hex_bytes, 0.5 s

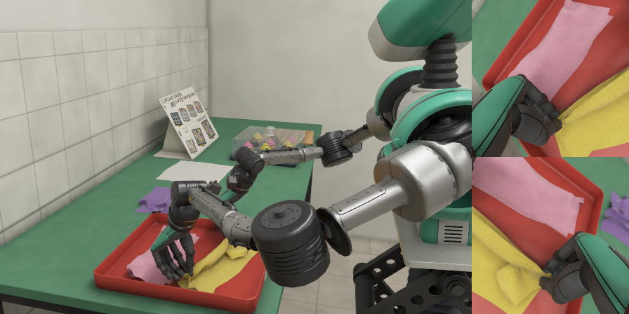R -10 552 1024, 25 96 -14, -90 28 32, 0, tips 16 31 123, 21 44 123, 4 43 123, -12 47 122, -28 88 110. L -111 551 852, 27 95 -12, 79 -29 -53, 0, tips 17 -31 123, 21 -46 124, 5 -43 123, -12 -47 122, -28 -49 110. Base. Camera 585, 1 30 95, 100 -2 0

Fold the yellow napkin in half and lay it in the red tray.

7FA8087EE7CC7F2801FFF8008008008008008008008008008008008008008008007FD7FA7FF8468007FFFFF800800800800800800800800800800800800800800800800800800
